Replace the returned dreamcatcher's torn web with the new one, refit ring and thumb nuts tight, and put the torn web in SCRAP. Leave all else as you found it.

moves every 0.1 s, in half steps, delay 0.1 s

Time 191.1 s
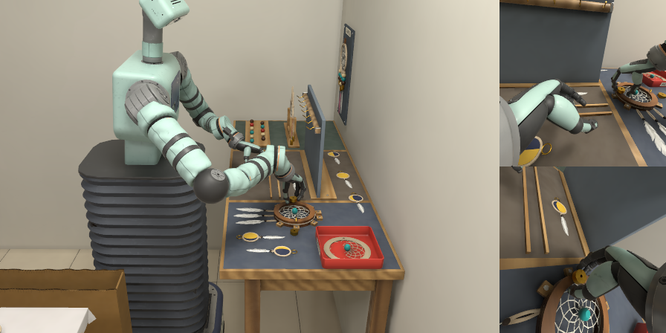C525 R534690595500600498569502572030t513518605i520561605m505561605e474637521 L506678631518567428403500476020t513483605i513438605m505464562e450663726

R502492502502388502500
R500494502502386502500
R498494502502384502500
R499494504500386500500
R499494504500388500500
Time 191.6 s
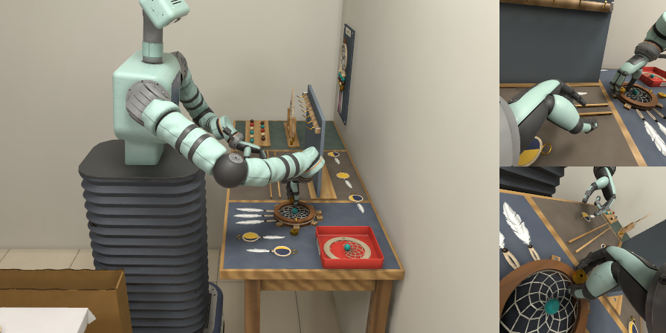C525 R535689595500600500469500595030t513518605i520561605m505561605e487632532 L506678631518567428403500476020t513483605i513438605m505464562e450663726

R496496503500400500500
R498496502498418500500
R498494502498452500500
hold
hold
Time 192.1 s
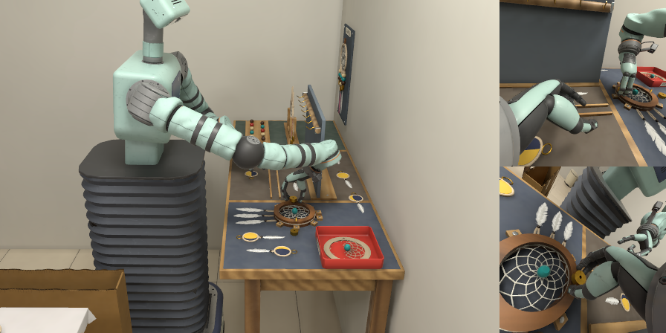C525 R535689595500600501410500544030t513518605i520561605m505561605e497628552 L506678631518567428403500476020t513483605i513438605m505464562e450663726

hold
Rt500505500i500495500m500495500
hold
Rt500505500i500495500m500495500
Rt500504500i500494500m500495500
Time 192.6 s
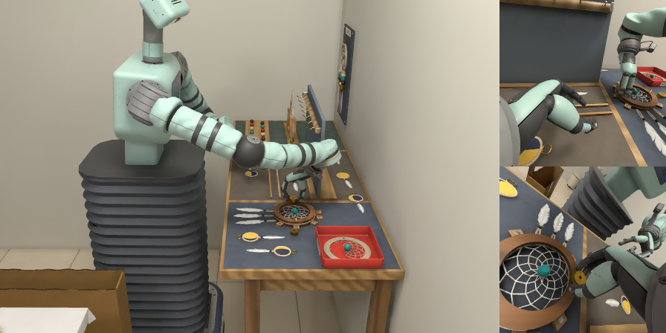C525 R535689595500600500410500543023t513521605i520557605m505557605e497628553 L506678631518567428403500476020t513483605i513438605m505464562e450663726

Rt500504500i500494500m500499500
Rt500502499i499498499m500498499
Rt500509497i499497498m500496498
Rt501515495i498494497m500493497
R498498498500518500500t501516495i499493498m500493497
R498496498500550500500i499492498m500492497
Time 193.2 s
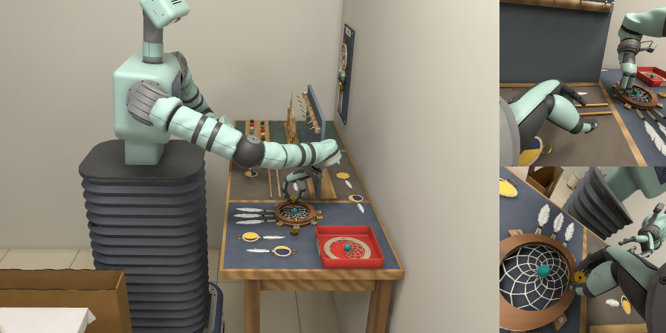C525 R535689595500600500410500543018t513524604i520554605m505555605e497628553 L506678631518567428403500476020t513483605i513438605m505464562e450663726

R498496498500580500500
R498498498500600498500t502515496
R498498498500610498500m499492497
R497498496502614500500
R498498498502614498500
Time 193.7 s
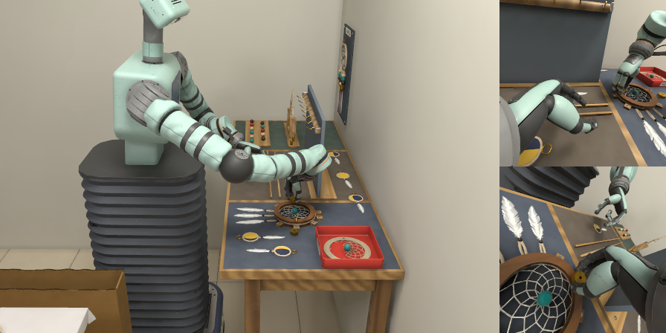C525 R535689595500600498465502594017t512524604i521554605m506555605e488632534 L506678631518567428403500476020t513483605i513438605m505464562e450663726

R498498498502614498500
R498498498502612498500
R496498499502610500500
R496498501502610500500
R498498500502612498500e477568530
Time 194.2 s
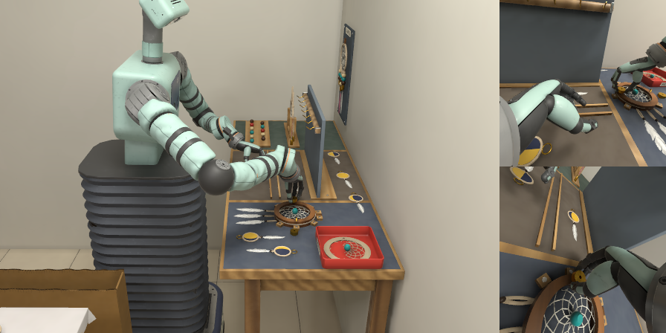C525 R534689595499600499566502575017t513525604i521554605m505555605e476633520 L506678631518567428403500476020t513483605i513438605m505464562e450663726

R500498500499614496500
R500498500499616496500
R500498500500616498500
R500498500498614498500
R498498498496608499500
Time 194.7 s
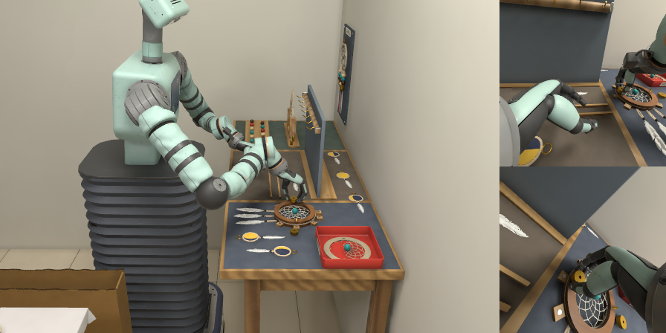C525 R535689595499600501597501477017t513524604i521554605m505554605e473653537 L506678631518567428403500476020t513483605i513438605m505464562e450663726

R498496498498594498500
R496498499498568500500
R496500499496532501500t502516495i498493498m500494498
hold
hold
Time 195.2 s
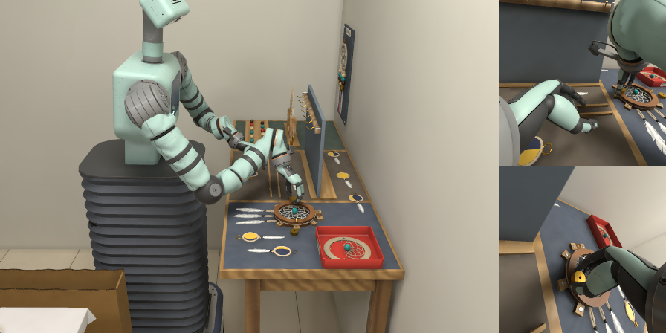C525 R535689596500600500557500418017t513524604i521553605m505554605e467665566 L506678631518567428403500476020t513483605i513438605m505464562e450663726

R498498498500498500500t501509498i499496499m500496499
R498498498500492500500t500501500i500499500m500499500e509496480
R500496498500464500500t500499500i500501500m500501500e520482431
R500496498500432500500t500498500i500501500m500502500
R498498498500408500500t499498500i500502500
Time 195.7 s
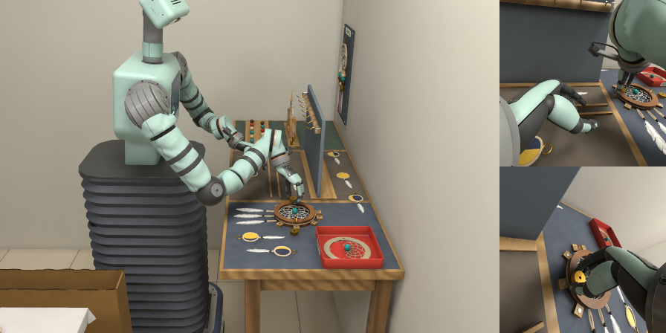C525 R535689596500600499567499426019t513523605i520555606m505555605e470664560 L506678631518567428403500476020t513483605i513438605m505464562e450663726

R498498498500394502500t499498500i500503500m500503500
R497496496500388502500t499496500i500505500m500504500
R496496499502384502500
R496496501502384502500t500498500
R498494500500384502500
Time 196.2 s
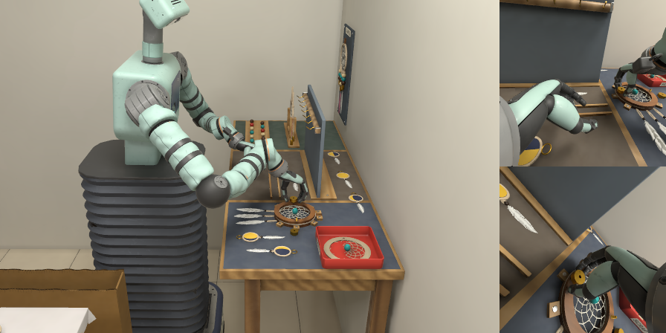C525 R534690595500600499599500515028t513518605i520559605m505559605e474645527 L506678631518567428403500476020t513483605i513438605m505464562e450663726

R500496500500388502500
R502494500502392502500
R502494498502390502500
R502494500502388502500
R501494504502386502500
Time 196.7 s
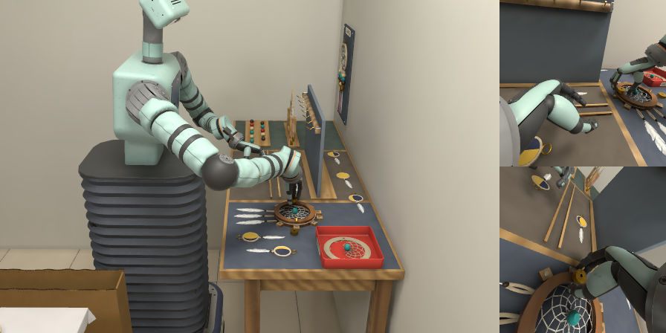C525 R534690595500600498535502594030t513518605i520561605m505560605e480628521 L506678631518567428403500476020t513483605i513438605m505464562e450663726

R499494504502386502500
R499494504502386502500
R498496502500388500500
R498496502498400500500
R498494502498416500500
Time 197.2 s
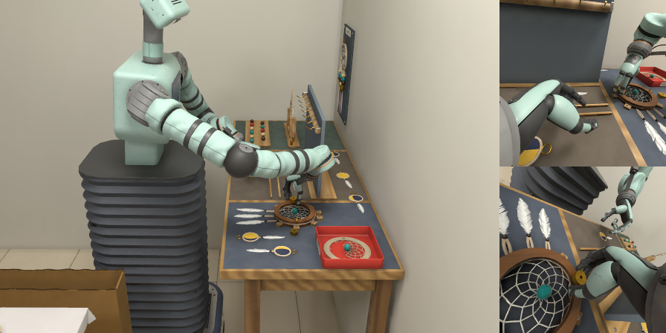C525 R535689595500600500434500575030t513518605i520561606m505560605e493629541 L506678631518567428403500476020t513483605i513438605m505464562e450663726

R498496500498450500500
R498496500498482500500
hold
hold
Rt500504500i500497500m500498500
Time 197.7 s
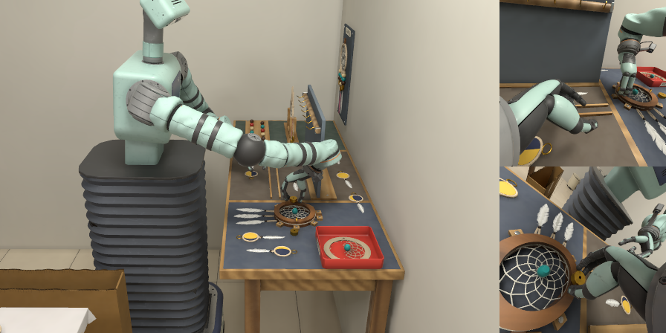C525 R535689595500600500409500542030t513518605i520561606m505560605e497627553 L506678631518567428403500476020t513483605i513438605m505464562e450663726

Rt500507500i500494500m500495500
hold
Rt500506500i500494500m500495500
Rt500501500i500499500m500495500
Rt500506498i499497499m500498499
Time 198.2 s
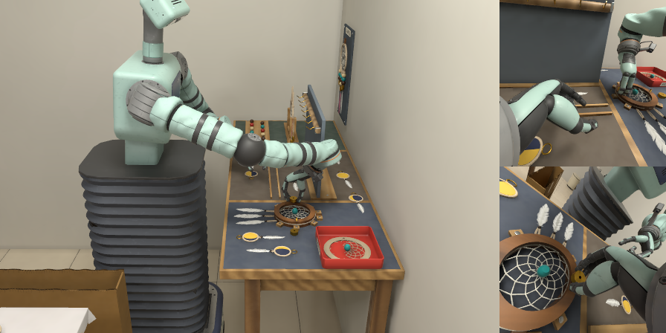C525 R535689595500600500410500543020t513523605i521555606m505555606e498627553 L506678631518567428403500476020t513483605i513438605m505464562e450663726

Rt501513496i499494498m500495498
Rt502519493i498491497m500493496
R496498499500504498500t502517495
R496498499500528498500m500492497
R498496498500556500500t502516495
R498496498500578500500
R498498498502594500500
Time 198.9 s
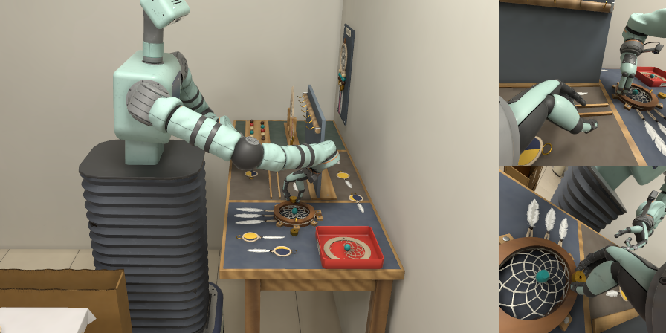C525 R535689595500600499421501561017t512525604i520554605m505555605e495628547 L506678631518567428403500476020t513483605i513438605m505464562e450663726

R498498498502602498500e454506415
R498496498502602498500
R498496498502602500500
R498498498502602500500
R498498498502602498500
